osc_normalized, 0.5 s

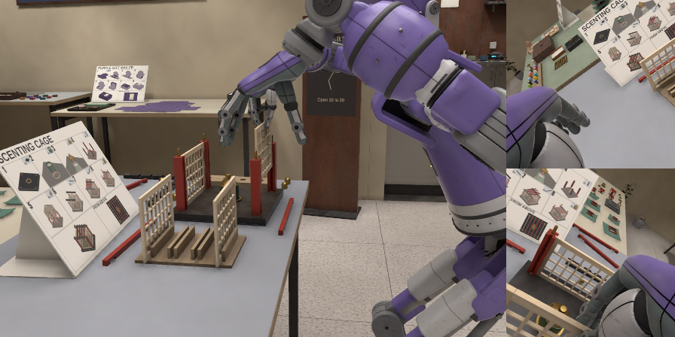R 459 -134 250, 0 1 -100, 99 -14 0, 2, tips 15 38 125, 25 54 126, 6 56 126, -10 42 61. L 368 440 325, 0 0 -100, -100 0 0, 96, tips 15 12 123, 21 -106 124, 4 -106 125, -13 -107 122. Base. Camera 246 1229 481, 17 -95 -25, -99 -17 -2

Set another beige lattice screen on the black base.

[-0.003, 0.000, -0.405, 0.000, 0.000, 0.000, 1.00, 0.000, 0.000, 0.000, 0.000, 0.000, 0.000, 0.000, 0.000, 0.000, 0.000, 0.000, 0.000, 0.000, 0.000, 0.000, 0.000, 0.000, 0.000, -1.00, 0.000, 0.000, 0.000, 0.000, 0.000, 0.000, 0.000, 0.000, 0.000, 0.000, 0.000, 0.000, 0.000, 0.000, 0.000]
